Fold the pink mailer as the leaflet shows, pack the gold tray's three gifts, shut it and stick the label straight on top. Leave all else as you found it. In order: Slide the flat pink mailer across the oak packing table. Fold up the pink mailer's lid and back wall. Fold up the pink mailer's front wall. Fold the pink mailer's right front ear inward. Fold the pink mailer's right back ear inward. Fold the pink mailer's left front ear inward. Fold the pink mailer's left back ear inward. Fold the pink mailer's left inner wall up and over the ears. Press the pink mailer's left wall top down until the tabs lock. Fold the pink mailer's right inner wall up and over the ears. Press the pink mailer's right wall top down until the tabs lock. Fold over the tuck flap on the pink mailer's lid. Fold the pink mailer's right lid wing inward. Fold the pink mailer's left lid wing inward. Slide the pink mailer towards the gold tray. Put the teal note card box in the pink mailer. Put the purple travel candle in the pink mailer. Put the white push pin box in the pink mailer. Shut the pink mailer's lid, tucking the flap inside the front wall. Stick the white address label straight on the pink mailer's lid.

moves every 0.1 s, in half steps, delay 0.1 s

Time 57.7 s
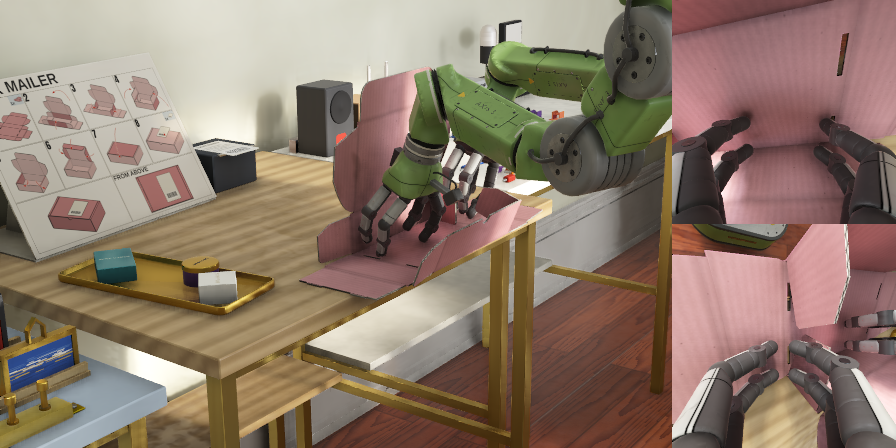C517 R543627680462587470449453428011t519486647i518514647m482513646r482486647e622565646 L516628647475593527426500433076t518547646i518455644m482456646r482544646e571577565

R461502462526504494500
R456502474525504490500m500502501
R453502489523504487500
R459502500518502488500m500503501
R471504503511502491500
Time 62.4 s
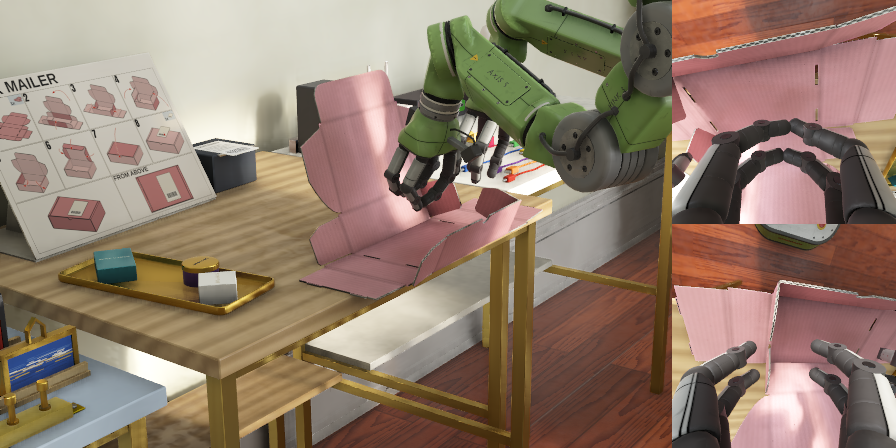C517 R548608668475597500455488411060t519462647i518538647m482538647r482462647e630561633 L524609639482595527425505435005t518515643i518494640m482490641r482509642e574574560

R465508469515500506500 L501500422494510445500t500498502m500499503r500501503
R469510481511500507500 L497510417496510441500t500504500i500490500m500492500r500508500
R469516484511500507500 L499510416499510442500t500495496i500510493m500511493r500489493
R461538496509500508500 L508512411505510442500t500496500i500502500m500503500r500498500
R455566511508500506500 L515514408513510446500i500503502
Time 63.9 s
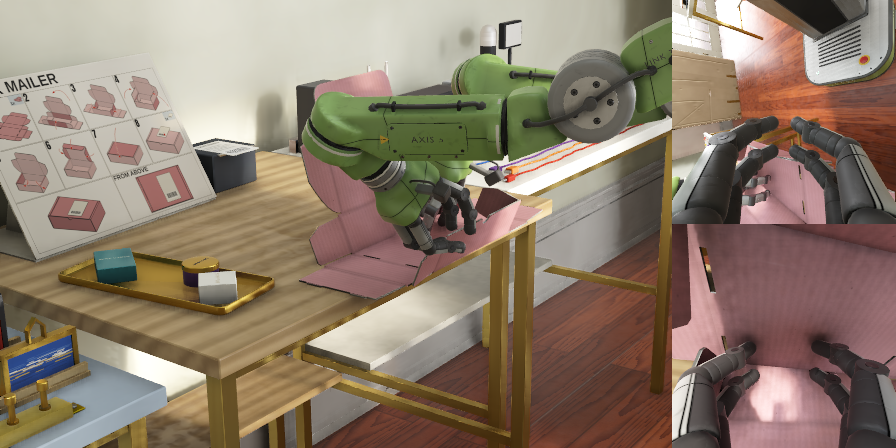C517 R529628666467593517455500411060t518462646i518538645m482538647r482462647e622569632 L533612597561569540448572455012t518514647i518486647m482486646r482514647e567557552

Ri500500503
hold
L497502505
Ri500500503 L494504508
L492504509
Ri500500503
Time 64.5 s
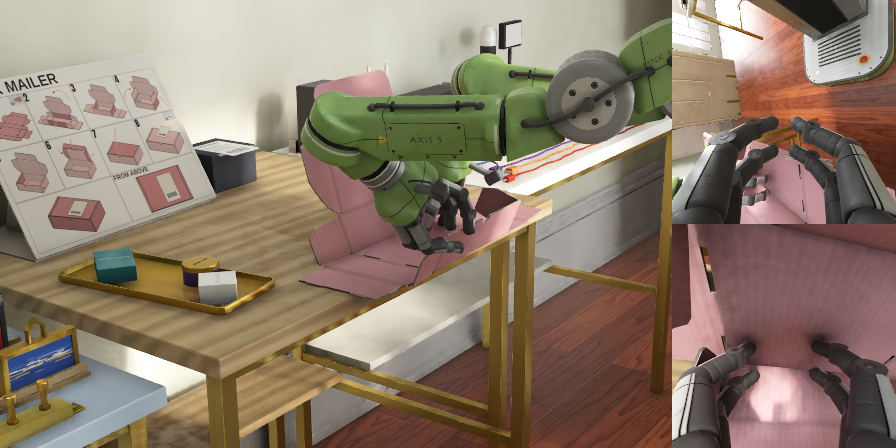C517 R529628666467593516455500410060t518462646i518538646m482538647r482462647e622569632 L532612598561569540448572455012t518514647i518486647m482486646r482514647e567557552

L495502504
Ri500501504
hold
Rt500501502 L496518508
L497548513500498497500e494518502
R505544503e507510497 L496564514502494499500e496530501
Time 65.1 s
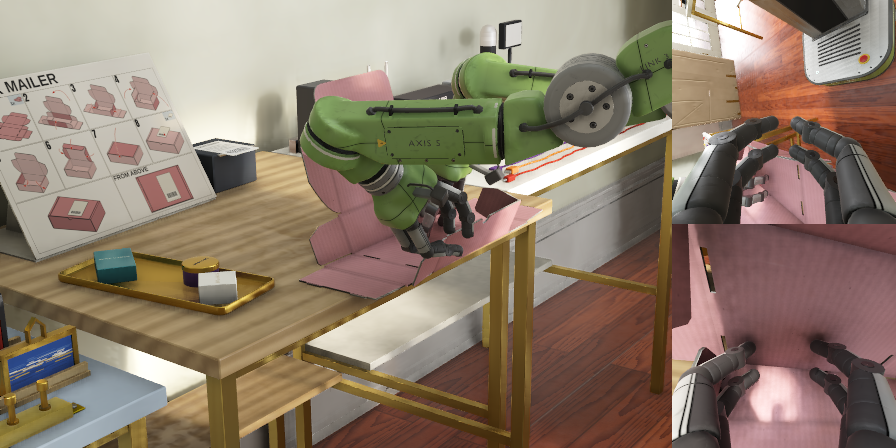C517 R529628666466593516456499410060t518462647i518537647m482538647r482462647e622569632 L532617599561568540449573455012t518514647i518486647m482486646r482514647e566559553

Re506506498 L487562513503494503500e502518499
Ri500502502 L473544511504494512500
Rt500501500 L461524509504496520500
L455510511504498527500
L451502516504498530500
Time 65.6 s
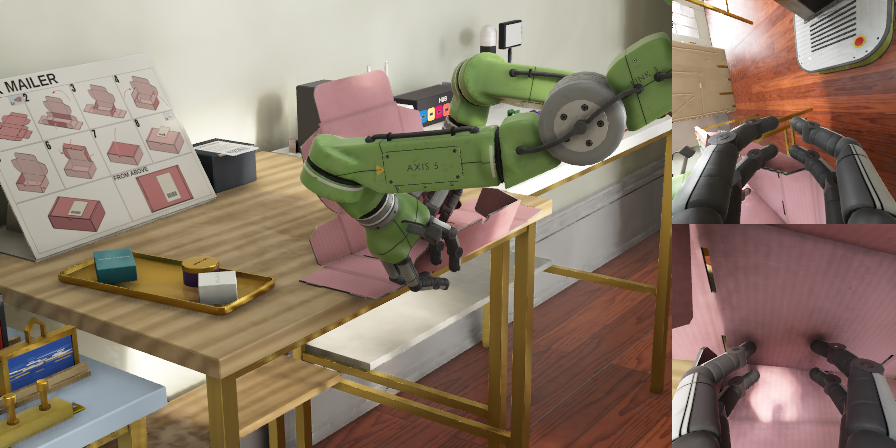C517 R529628666467593516456499410060t518462647i518537647m482538647r482462647e622569632 L527626601553572545443569455012t518514647i518486647m482485647r482514647e565563553

L452500523504498530500
Ri500503502 L456500531501498527500
L464502542495494517500
L472504551489488506500m500502500
L482504554483484495500
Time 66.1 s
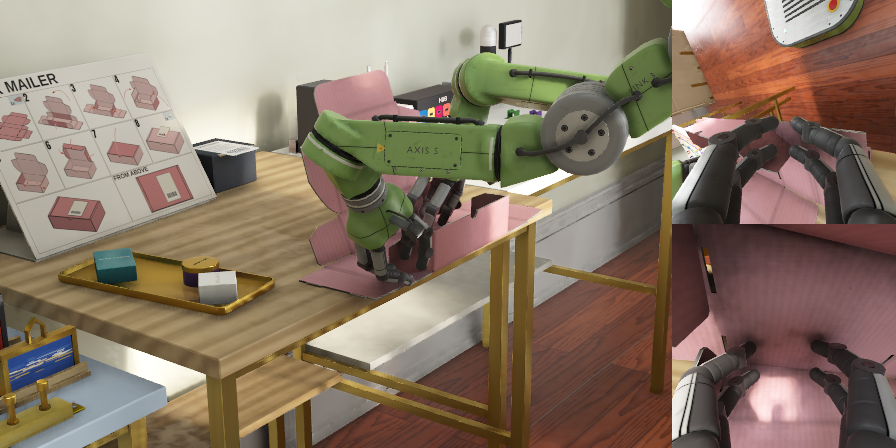C517 R529628666467593516456499410060t518462647i518538647m482538647r482462647e622569632 L516626608535582546431555453012t518514647i518486647m482485647r482514647e566566554

L493504552480478485500
L500504551478476482500
Rt501500500 L506504555476480483500
Ri500503502 L508502558473486489500m500499500
L515502560472496494500
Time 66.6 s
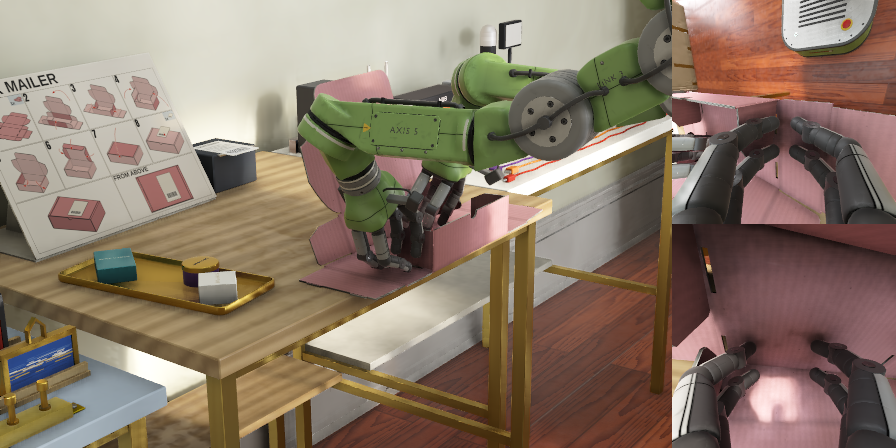C517 R529628666467593516456499410060t518462646i518538646m482538647r482462647e622569632 L516627621537586536448551432011t518514647i518488646m482487647r482514647e559564560

L524502552473502501500m500499500
L536502541474504509500i500498501
L540502527473504511500i500497501
Ri500503503 L539504513477504513500
Rt500501502 L529504504483502511500
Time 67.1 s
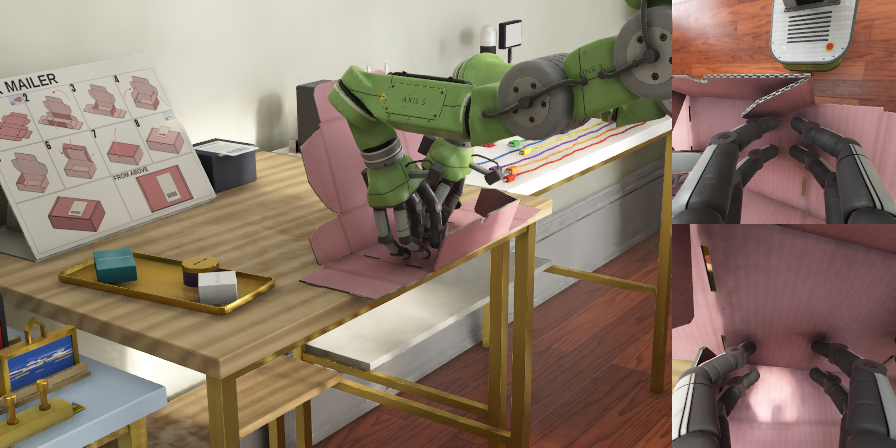C517 R529628666467593515456499410060t519462646i518538646m482538647r482462647e622569632 L526627631531594511444528422012t518514647i518487647m482486647r482514647e560560570

Ri500503503 L518504500489502506500
L508504501i500498500
Rt500500501
hold
hold
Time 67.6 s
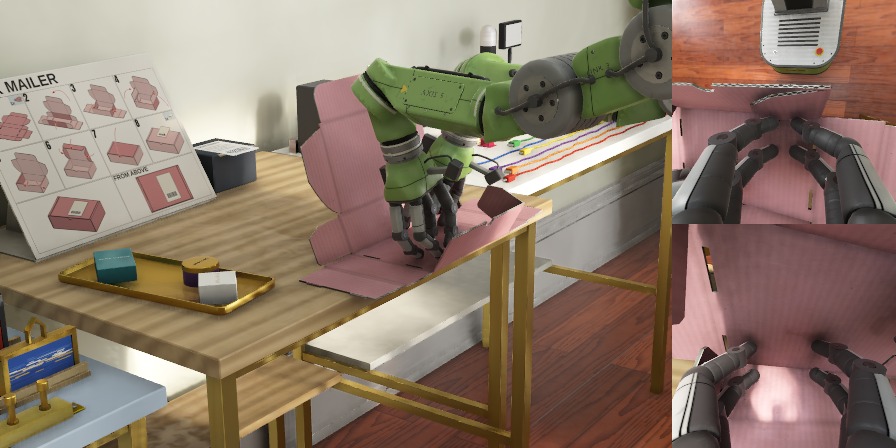C517 R529628666467593516456500410060t518463647i518538646m482538647r482462647e622569632 L529627630528596507442523421012t518514647i518486646m482486647r482514647e562560570

hold
Rt500499501 Li500498501
L486504501503498497500t500499500
L467502498511498494500
L452502492518498490500
L446502482524496488500
L446502469525496490500
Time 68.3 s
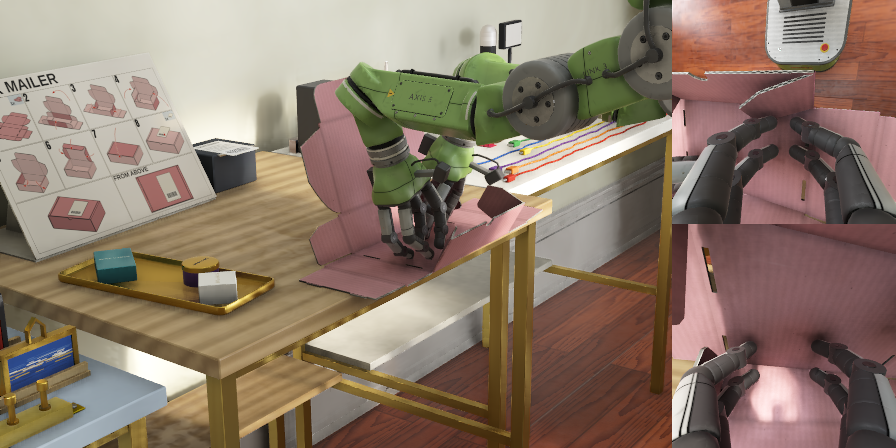C517 R529628666467593516456499410060t518463647i518538646m482538647r482462647e622569632 L524627629532594514444531423013t518514647i518484647m482486647r482514647e559560569

L455504457525496493500t500501500i500501500
L457504453519494498500
Rt500499500 L445500457513490503500
L425494471505484503500i500501500
L403490489498478501500
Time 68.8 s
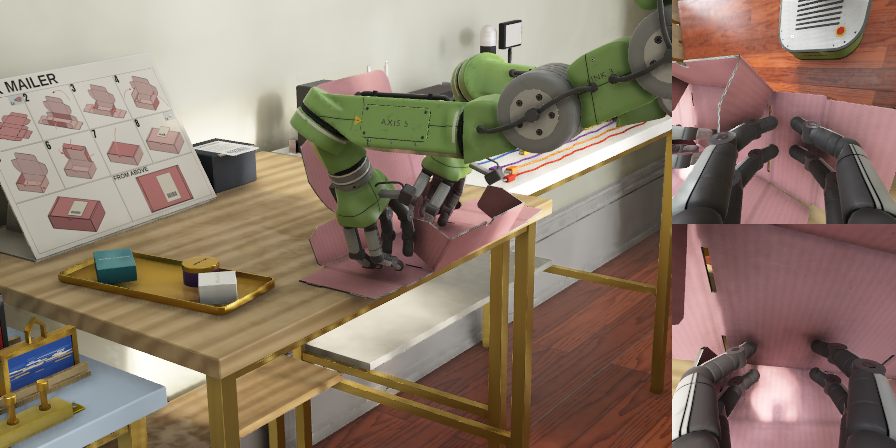C517 R529628666467593516456499410060t518462647i518538646m482538647r482462647e622569632 L511626619535587534450548428013t518514647i518485647m482486647r482514647e556562562

L391490506492476499500
L389492518490474500500
L394496535488472502500
L401500552484472503500
Ri500504502 L418504564484474503500
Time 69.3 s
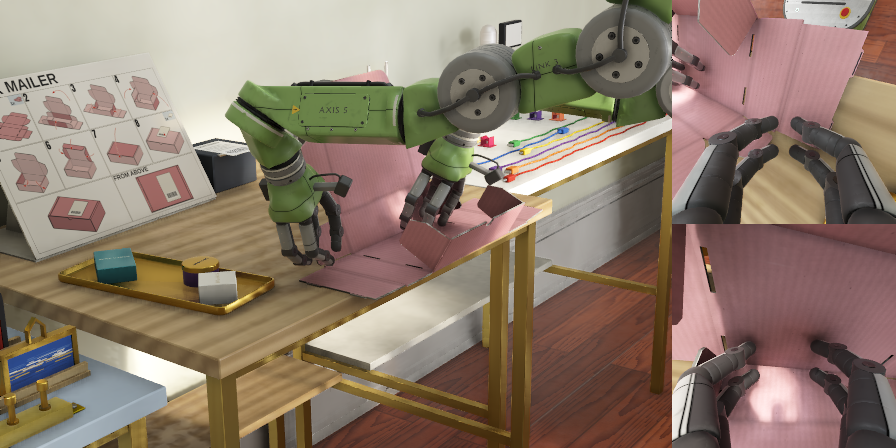C517 R529628666467593515456499410060t518462646i518538646m482538647r482462647e622569632 L484624620527589536468544416013t518514647i518486647m482486647r482514647e536555568

L442508562487478503500
Ri500505503e506508498 L476510553490484503500e482496535
Rt500500502 L506512542494490502500
L525514534496496501500
L528512531497498500500
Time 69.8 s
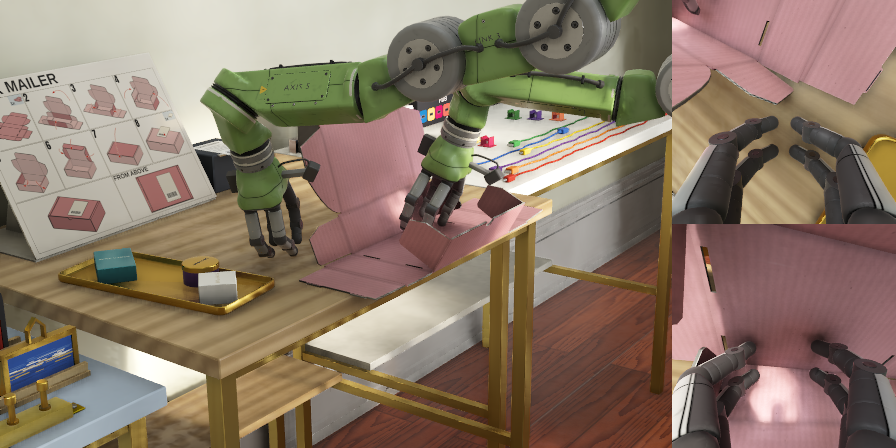C517 R529628666467593515456499410060t518462646i518538646m482538647r482462647e622568632 L473625634520593531482535408013t518514647i518486647m482486647r482514647e526550579

L528512516499498496500
L525508490502498490500
Rt501499501 L522504470507500489500
L522504464508504488500
L526504466511508488500
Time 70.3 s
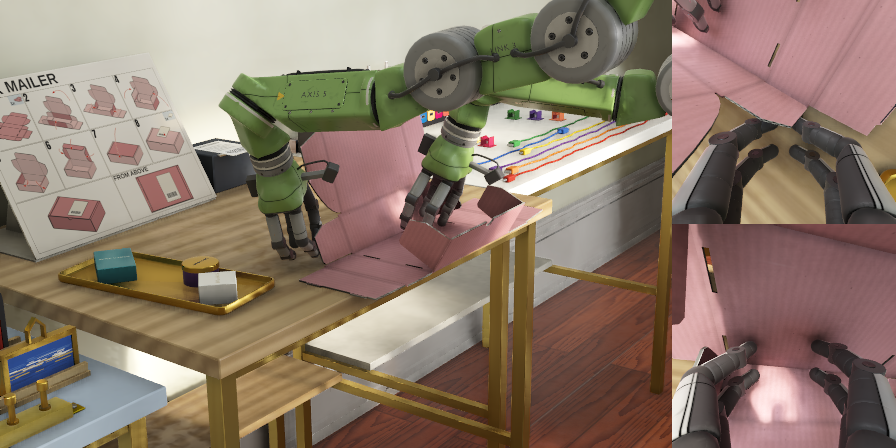C517 R529628666467593516456499410060t518463647i518538647m482538647r482462647e622568632 L480626633524591532485537408013t518514647i518486647m482486647r482514647e530553577

Rt500498501 L534504469514512491500
L542504479513516497500i500501499
L548504489515520503500
Ri500505502 L551504500518524509500
Rt500498500 L547504511517526515500
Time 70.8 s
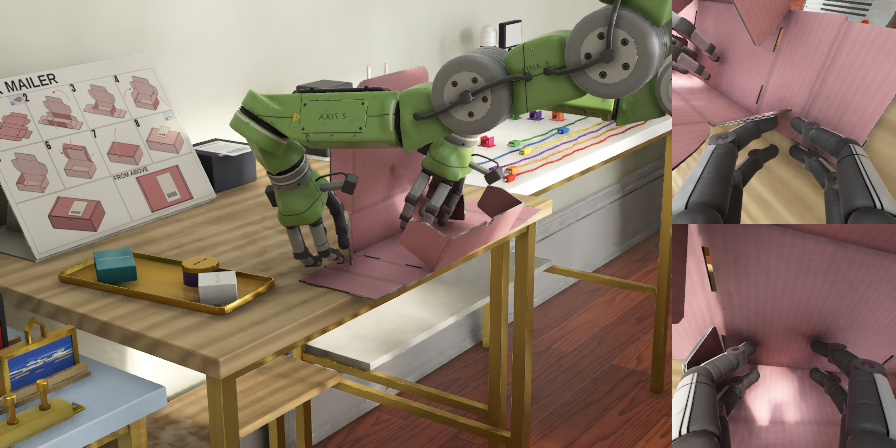C517 R529628666467593516456499410060t519462647i518538647m482538647r482462647e622568632 L491626626532586540476548416012t518514647i518486647m482486647r482514647e539558569

L542506517516526520500
L542506520516526523500
Rt500499501 L544504526512520524500
L546502532505510525500
L544504539495500525500m500499500
